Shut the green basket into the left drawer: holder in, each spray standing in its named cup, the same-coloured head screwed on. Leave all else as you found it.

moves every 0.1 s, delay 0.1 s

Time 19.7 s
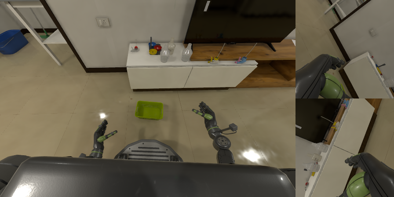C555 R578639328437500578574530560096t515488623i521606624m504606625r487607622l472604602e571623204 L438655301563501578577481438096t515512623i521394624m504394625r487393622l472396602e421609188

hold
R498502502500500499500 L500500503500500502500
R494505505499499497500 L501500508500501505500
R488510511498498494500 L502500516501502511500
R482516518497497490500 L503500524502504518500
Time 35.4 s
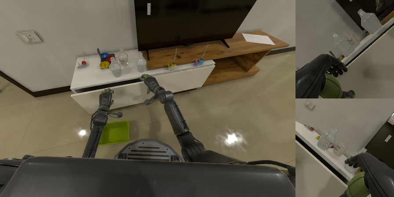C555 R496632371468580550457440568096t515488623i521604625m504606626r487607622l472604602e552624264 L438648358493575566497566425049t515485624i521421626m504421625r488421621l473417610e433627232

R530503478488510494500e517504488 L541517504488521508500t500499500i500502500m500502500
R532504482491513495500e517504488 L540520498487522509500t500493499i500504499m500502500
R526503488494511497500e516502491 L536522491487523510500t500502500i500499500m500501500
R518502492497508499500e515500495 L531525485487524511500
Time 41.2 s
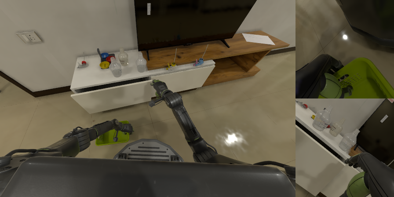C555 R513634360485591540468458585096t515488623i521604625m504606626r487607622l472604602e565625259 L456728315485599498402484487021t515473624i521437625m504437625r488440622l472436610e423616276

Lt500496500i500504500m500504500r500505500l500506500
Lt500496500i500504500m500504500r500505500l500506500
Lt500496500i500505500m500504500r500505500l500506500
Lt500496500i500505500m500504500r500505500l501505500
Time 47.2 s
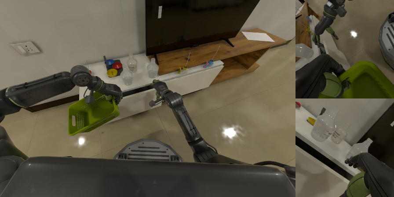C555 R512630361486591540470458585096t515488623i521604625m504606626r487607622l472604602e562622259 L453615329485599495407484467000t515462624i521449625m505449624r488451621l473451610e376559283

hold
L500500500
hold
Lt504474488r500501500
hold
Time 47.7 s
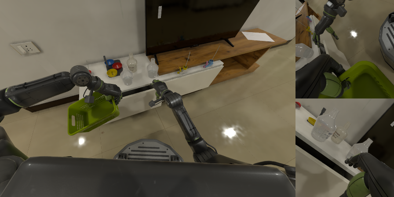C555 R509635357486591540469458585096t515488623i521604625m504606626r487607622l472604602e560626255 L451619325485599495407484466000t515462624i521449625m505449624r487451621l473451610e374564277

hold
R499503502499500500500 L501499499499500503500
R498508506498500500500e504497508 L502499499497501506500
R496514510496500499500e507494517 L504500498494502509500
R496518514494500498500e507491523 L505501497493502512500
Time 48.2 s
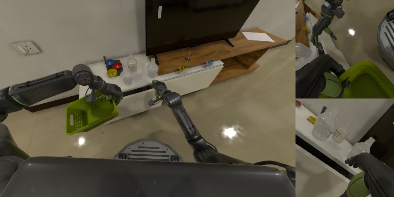C555 R509637358486592538469460586096t515488623i521604625m504606626r487607622l472604602e561626257 L451619324480598492408478468000t515462624i521449625m505449624r487451622l473451610e376564279

R496519513492500497500e505489526 L504501497493502514500
R497518510491500497500e505489525 L504501497493502513500
R499520505493500498500e507492517 L503500498495501509500
R501520500e510495507 L502499499497501506500
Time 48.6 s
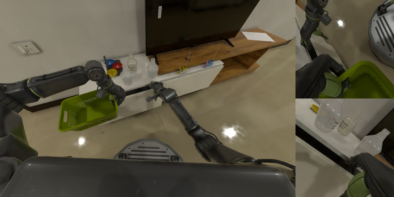C555 R507646363490596526467472590096t515488623i521604625m504606626r487607622l472604602e564621267 L452620323463591483413459474000t515462624i521449625m505449624r487451622l473451610e383564289

R503515493499500499500e509499498
R504510487499500499500e507502491
R506506482
R508505478498500500500
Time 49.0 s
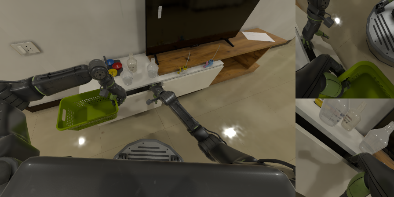C555 R508652359491596525467474591096t515488623i520610623m504606626r487607622l472604602e568621266 L452620323460590481414456475000t515462624i521449625m505449624r487451622l473451610e385564291

R510504474497500499500i501495502
R511503470497500499500i501494502
R513502464496500499500
R514502459496500498500i501493503
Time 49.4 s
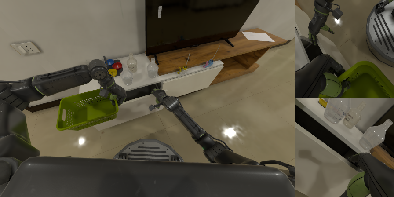C555 R513652347492597522468476592096t515488623i521609623m504606626r487607622l472604602e574623257 L452620323460590481414456475000t515462624i521449625m505449624r487451622l473451610e385564291

R515502457495500498500i501493503
R516501456495499498500i501494502
R516500457495499498500i500494502
R515500459495500498500
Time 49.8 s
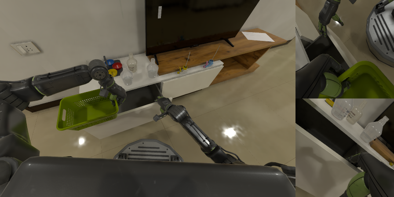C555 R519651329494598517467482593096t515488623i522605624m504606626r487607622l472604602e582623244 L452620323460590482414456475000t515462624i521449625m505449624r487451622l473451610e385564291

R513501465
R510501473498500499500
R507500481
R505500487i499500500
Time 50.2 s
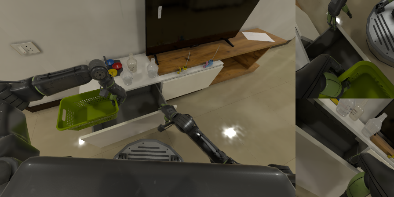C555 R523651318495599514467485593096t515488623i521602625m504606626r487607622l472604602e586621237 L452620323460590482414456475000t515462624i521449625m505449624r487451622l473451610e385564292

R504500489i500501500
R504500489i500501499
R504500490i500501500
R503499492
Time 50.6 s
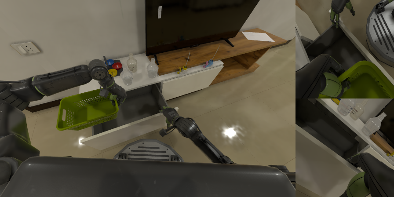C555 R525651313495599514467485593096t515488623i521604625m504606626r487607622l472604602e589620231 L452620323460590482414456475000t515462624i521449625m505449624r487451622l473451610e385564291

R501496497
R499491503e502500508
R498481506502500501500i500501499
R500472506503500501500i500502499
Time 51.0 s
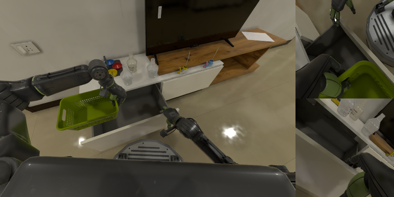C555 R525648313495599514467485593096t515488623i521603625m504606626r487607622l472604602e590620232 L452620323460590482414456475000t515462624i521449625m505449624r487451622l473451610e385564292

R507466506504500501500i500503499
R515465509504500502500
R524468514503500502500
R532471519502501501500
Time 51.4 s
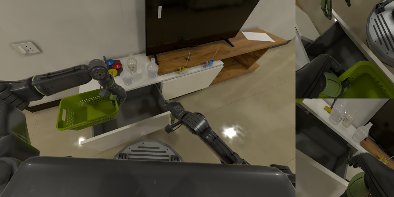C555 R529634317493598520467479592096t515488623i521605624m504606626r487607622l472604602e593618236 L452620323460590482414456475000t515462624i521449625m505449624r487451622l473451610e385564292

R536473520502501500500
R538474521
R538474521501501500500
R537474521502501501500
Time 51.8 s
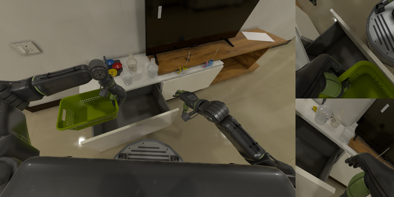C555 R545622326493597522468477592096t515488623i521606624m504606626r487607622l472604602e605608241 L452620323460590482414456475000t515462624i521449625m505449624r487451622l473451610e385564291

R536475521
R534476519501501500500
R526481515501501500500 L500500500
R516488509
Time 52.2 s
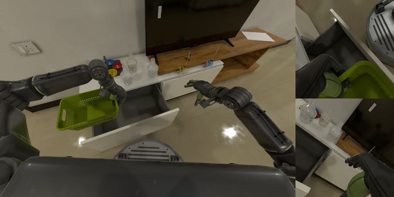C555 R560612334492597524470475592096t515488623i521606624m504606626r487607622l472604602e615597244 L452620323460590482414456475000t515462624i521449625m505449624r487451622l473451610e385564291

R508494505
Lt505474488i499517491
hold
hold
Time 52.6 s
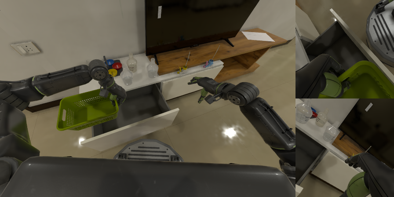C555 R563609336492597524470474592096t515488623i521606624m504606626r487607622l472604602e617594244 L452620323460590482414456475000t515462624i520449625m505449624r487451622l473451610e385564291

L505499502
L510500506
L518501511
L526501516
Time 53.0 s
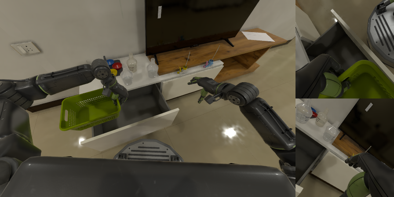C555 R563609336492597524470474592096t515488623i521606624m504606626r487607622l472604602e617594244 L455621324460590481414456475000t515462624i519449625m505449624r487451622l473451610e386564293

L533502520499500500500
L536503522
L536505521500500499500
L535509520
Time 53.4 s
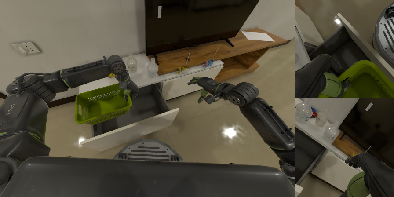C555 R563610336492597524470474592096t515488623i521606624m504606626r487607622l472604602e617594244 L471622334460590480414456475000t515462624i519449625m505449624r487451622l473451610e403568305

L532516517
L528522514
L524529511t503474488e527511507
L521534509e525514504
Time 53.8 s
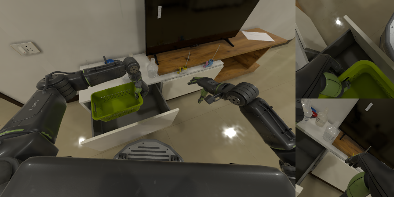C555 R563610336492597524470474592096t515488623i521606624m504606626r487607622l472604602e617594244 L483630340461590480413457475000t515462624i519449625m505449624r487451622l473451610e414571309

L516537507e521516501
L511539505
L505540504
L501542502
